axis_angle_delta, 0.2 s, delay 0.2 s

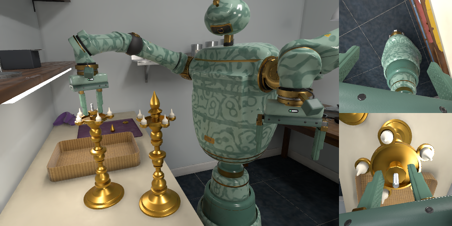R 581 -119 339, 0 0 -100, 100 4 0, 39. L 257 365 285, -1 0 -100, 57 -82 0, 110. Base. Camera 741 592 523, -53 -80 -28, -83 56 -3

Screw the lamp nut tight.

right position: -0.1 0.1 -0.1; rotation: 0.00 0.00 1.00 20.8
left position: 0.0 0.0 0.0
base: 0.0 0.0 0.0
